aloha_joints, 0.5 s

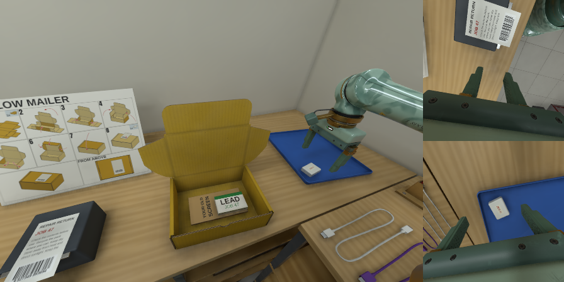R joints 119 91 -93 114 140 -127 -15, 399 -470 99, 0 1 -100, 99 -12 0, 100. L joints 117 75 -75 127 165 -141 20, 384 329 170, 0 -1 -100, -100 0 0, 40. Torso joints 214. Base. Head -20 37. Camera 204 -30 411, 75 -27 -60, -34 -94 0
[2.034, 1.310, -1.307, 2.208, 2.872, -2.455, 0.346, 0.36, 2.084, 1.595, -1.620, 1.984, 2.445, -2.209, -0.270, 0.91, 0.214, 0.000, 0.000, 0.000, -0.349, 0.649]

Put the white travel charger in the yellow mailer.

[2.033, 1.310, -1.307, 2.208, 2.871, -2.455, 0.346, 0.36, 2.066, 1.600, -1.612, 1.900, 2.415, -2.207, -0.609, 0.91, 0.214, 0.000, 0.000, 0.000, -0.346, 0.649]
